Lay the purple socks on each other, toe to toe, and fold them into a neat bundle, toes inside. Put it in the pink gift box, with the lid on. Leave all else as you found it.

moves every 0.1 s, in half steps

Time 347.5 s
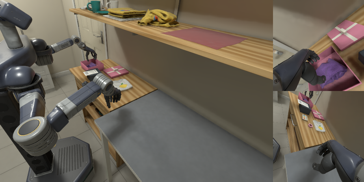C535 R468634416500600500515500599035t515521625i521572625m504572625r487572622l472574609e428593324 L394643597500600500423500437060t515491624i521415625m504416625r488415622l474416611e307614544

L500462500
hold
L498496498
hold
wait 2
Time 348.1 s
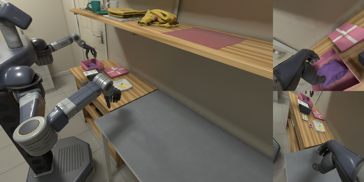C535 R468634416500600500515500599035t515521625i521572625m504572625r487572622l472574609e428593324 L394640597500600500423500437060t515491624i521415625m504416625r488415622l474416611e308611545

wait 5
L500498498
L510498496500492500500
L521498493500484500500
L531500491500476500500
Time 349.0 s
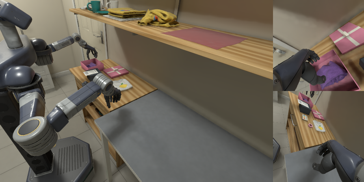C535 R468634416500600500515500599035t515521625i521572625m504572625r487572622l472574609e428593324 L397640596500600500428500431060t515491624i521415625m504416625r488415622l474416611e309611546

L537498488500468500500
L540498487500464500500e536476524
L542498487500464500500
L544498487500464500500
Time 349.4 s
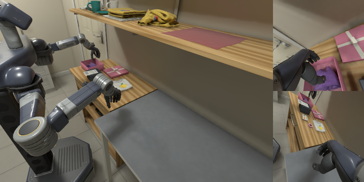C535 R468634416500600500515500599035t515521625i521572625m504572625r487572622l472574609e428593324 L406640594500600500449500414060t515491624i521415625m504416625r488415622l474416611e317607551

L544498487500464500500
L542498487500464500500
L542496487502464500500
L542498487502464500500
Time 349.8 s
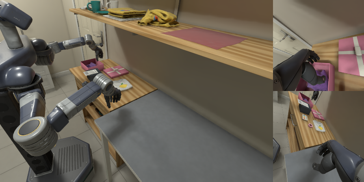C535 R468634416500600500515500599035t515521625i521572625m504572625r487572622l472574609e427593324 L416640591500600500474500404060t515491624i521415625m504416625r488415622l474416611e330604556

L544498487500464500500e571484515
L543498489500464500500e573482510
L543498489500464500500e576490506
L544502487500464500500e584490503
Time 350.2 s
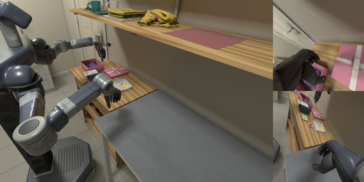C535 R468634416500600500515500599035t515521625i521572625m504572625r487572622l472574609e427593324 L426640589500600500501500400060t515491624i521415625m504416625r488415622l474416611e346601558

L546502486500464500500
L548502486500466500500
L552504483500466500500
L556510483500464500500
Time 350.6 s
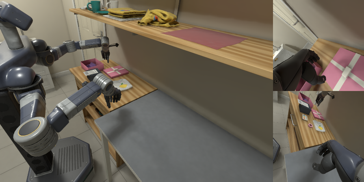C535 R468634416500600500515500599035t515521625i521572625m504572625r487572622l472574609e427593324 L437641586500600500527500404060t515491624i521415625m504416625r488415622l474416611e364600557

L560514482500464500500
L564522481500466500500
L566526483500470500500
L554524485502478500500
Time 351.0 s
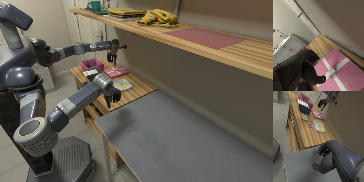C535 R468634416500600500515500599035t515521625i521572625m504572625r487572622l472574609e427593324 L452646582500600499550500413060t515491624i521415625m504416625r488415622l474416611e386601548

L539516488502484500500
L517508493
L504500497500498498500e509494492
L496500501e502494500
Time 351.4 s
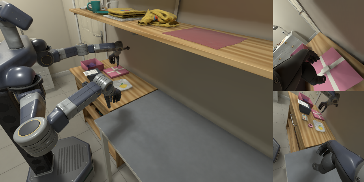C535 R468634416500600500515500599035t515521625i521572625m504572625r487572622l472574609e427593324 L456648581500600500554500416060t515491624i521415625m504416625r488415622l474416611e393601543

hold
L498504500t500495500i500505500m500504500r500504500l499497499
L500522500t500494500m500505500r500505500l499498499
L502544498i500505500m500505500r500505500l499498499
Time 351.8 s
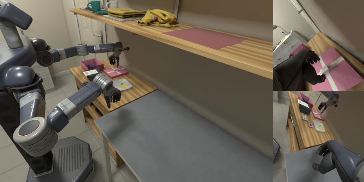C535 R468634416500600500515500599035t515521625i521572625m504572625r487572622l472574609e427593323 L456651581500600500554500416052t515486624i521420625m504419625r488419622l474417611e393602543

L500548498t500496500i500505500m500505500r500505500l499497498
L500540500t500496500i500505500m500505500r500505500
L498534500t500496500i500505500m500505500r500505500l499496498
L498528498t500496500i500504500m500505500r500505500l499492498
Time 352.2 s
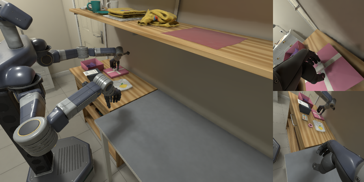C535 R468634416500600500515500599035t515521625i521572625m504572625r487572622l472574609e427593323 L456660581500600500554500416042t515482624i520425625m504425625r488425622l473417611e394607542

L498516498t500496500i501504500m500505500r500505500
Lt500496500i501504500m500505500r500505500
Lt500496500i500504500m500505500r500505500
Lt499496500i500504500m500505500r500505500
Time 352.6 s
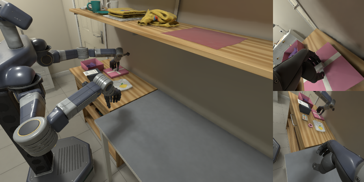C535 R468634416500600500515500599035t515521625i521572625m504572625r487572622l472574609e427593323 L456662581500600500554500416032t516477624i521430625m504432625r488431622l472410609e394608542

Li500504500m500505500r500505500
Lt500497500i500504500m500505500r500505500
Lt500496500i500504500m500505500r500505500
Li500504500m500505500r500505500
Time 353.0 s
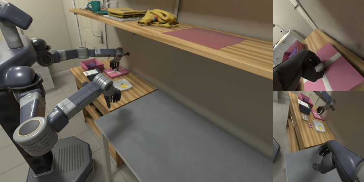C535 R468634416500600500515500599035t515521625i521572625m504572625r487572622l472574609e427593323 L456662581500600500554500416022t515473624i521435625m504438625r488437622l472410609e394608542

Lt500496500i500504500m500505500r500505500
Lt500496500i500504500m500505500r500505500
Lt500501500i500504500m499500500r500505500
Li500504500r500505500
